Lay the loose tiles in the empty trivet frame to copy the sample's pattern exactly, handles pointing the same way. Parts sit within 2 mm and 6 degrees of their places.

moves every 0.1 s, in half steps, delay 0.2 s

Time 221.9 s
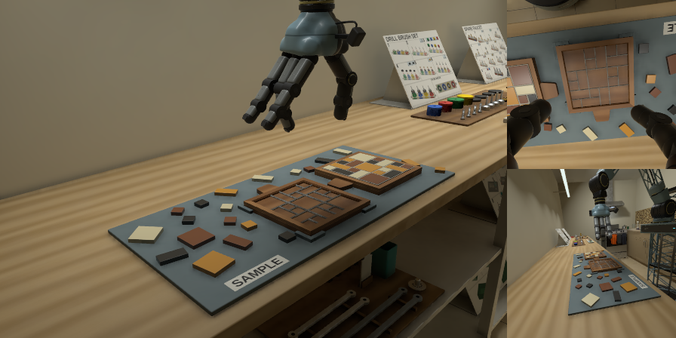C520 R524546440500600500415500447092t500440676i530622659m500556678r470621660e609405409

R435544466501492501500t500507500m500488491
R435544467501492501500t500508500m500489486
R437544468499494501500t500509497m500492488
R435544466499492501500t500510492
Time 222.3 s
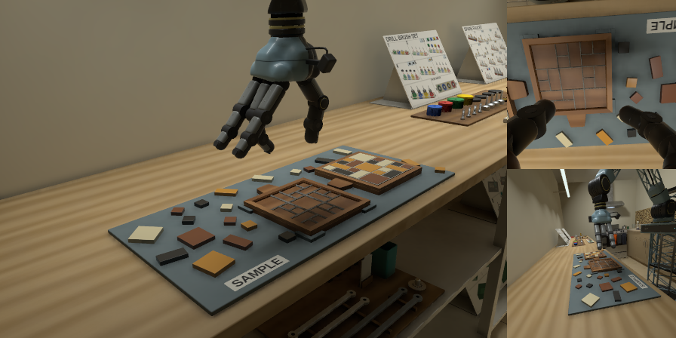C520 R511556433500600500419500442070t500446676i530622659m500540670r470621660e597413410

R434544465500492503500t500511487m500497495
R435544467501492501500t500511484
R437542465501492501500t500509494i500502498m500496498r500503497
R435544467501492501500t500509501i500499501m500486494r500500499
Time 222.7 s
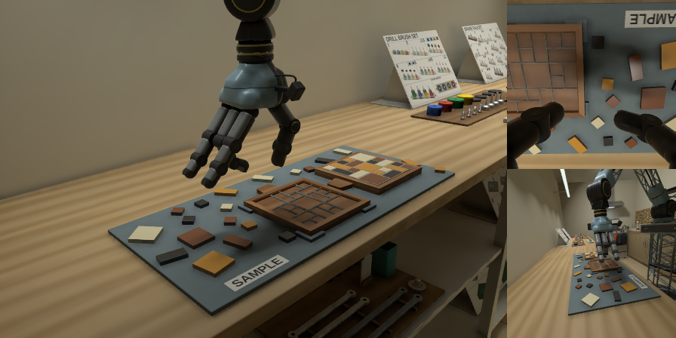C520 R497565427500600500422500438051t500460665i530622659m500534661r470621660e585422410

R437544468500492503500t500497502i500503497m500501500r500504496
R435544467499492501500t500499496i500503497
R435544467499492501500i500504496r500505496
R441540467500494503500i500504496r500505496
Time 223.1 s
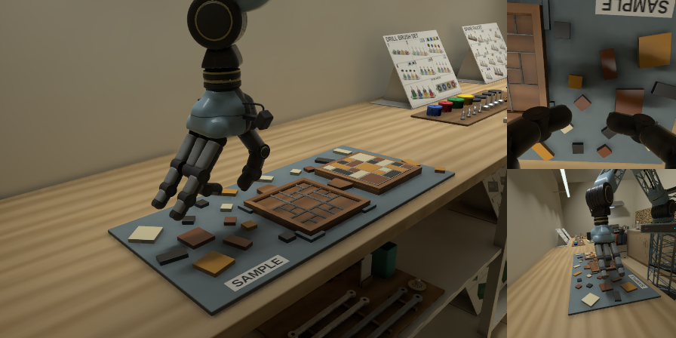C520 R484574420500600499425500433043t500464662i530622660m500531659r470619662e574433409

R452534473501494501500m500501500r500505496
R464524481501494501500i500503497
R474516489
R486510494
